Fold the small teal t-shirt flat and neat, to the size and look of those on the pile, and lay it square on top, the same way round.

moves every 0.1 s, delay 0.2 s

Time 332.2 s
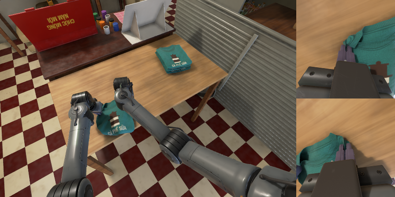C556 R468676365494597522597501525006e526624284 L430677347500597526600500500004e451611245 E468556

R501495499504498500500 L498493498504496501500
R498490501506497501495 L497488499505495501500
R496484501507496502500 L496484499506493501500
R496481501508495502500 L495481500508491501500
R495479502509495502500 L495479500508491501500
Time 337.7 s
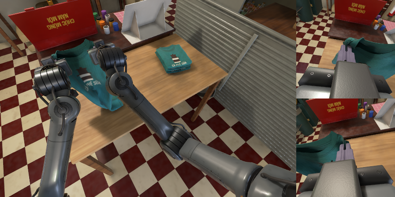C556 R445590379450537578584500554004e525622287 L409590356451538579585500553004e436615237 E468556

R494475511506500504500 L493475510506499503500
R494476511506500503500 L493476511505500503500
R494477511505500503500 L493476511505500503500
R493476511505500503500 L492476511505499503500
R493476511505500503500 L492476511505499503500
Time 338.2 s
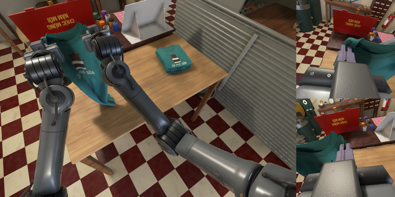C556 R442576385448525582584500554004e521615290 L405576362449526582585500553004e436609242 E468556

R493477512505500503500 L493477511505500503500
R494477512505500503500 L493478511504500503500
R493478511505500503500 L492478511505500503500
R493478512505500503500 L492478511505500503500
R493479512504500503500 L492479511505499503500
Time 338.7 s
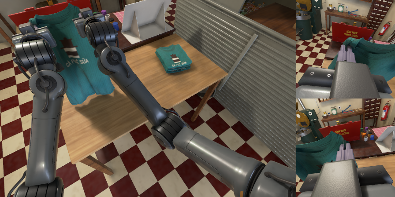C556 R438563392447514584584500554004e518607293 L401563369448515584585500553004e436600246 E468556

R494481510504500502500 L493480511504499503500
R495483509504500502500 L494483509504500503500
R495487508503500502500 L494487507503500502500
R496490506503500501500 L495490506502499501500
R498492505502500501500 L497492504502499501500
